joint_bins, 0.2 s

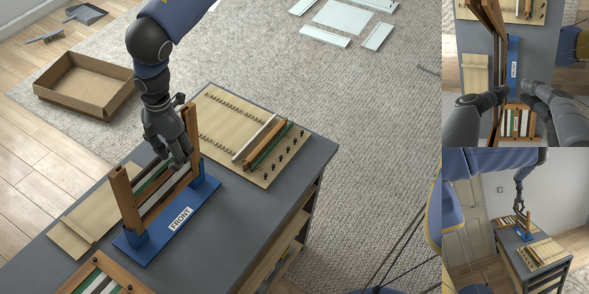R joints 97 6 -114 89 -65 10 1, 746 160 304, -4 -1 -100, -99 13 4, 18, tips 0 -21 176, 15 19 178, -15 20 178. Torso joints 920. Base. Camera 262 712 1189, 33 -55 -76, -87 -49 -2

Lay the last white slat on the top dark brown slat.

130 134 130 156 129 114 145 29 128 128 128 128 128 128 128 128 128 128 128 128 128
